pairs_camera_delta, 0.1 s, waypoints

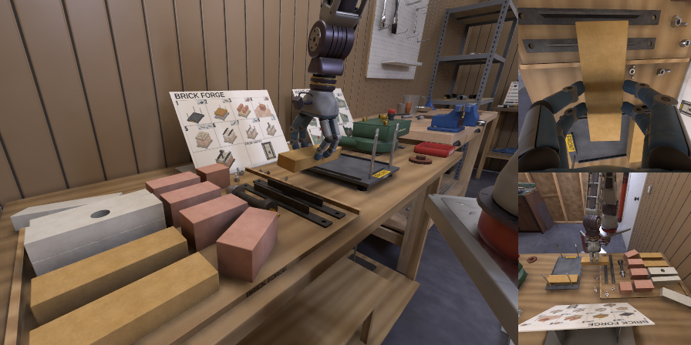R 137 -60 629, -8 91 41, -65 -36 67, 50, tips 18 -34 146, 18 32 146, -18 32 146, -18 -34 146. Base. Camera 1096, -1 -94 -34

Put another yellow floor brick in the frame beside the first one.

position x=+87 y=-40 z=+119 rotation rx=-0.6 ry=+0.5 rz=-1.1 grip=-15 thumb thumb_x=+0 thumb_y=+28 thumb_z=-10 index index_x=+0 index_y=-42 index_z=-18 middle middle_x=+0 middle_y=-42 middle_z=-18 ring ring_x=+0 ring_y=+41 ring_z=-17 | base forward=+0 left=+0 turn_left=+0.0
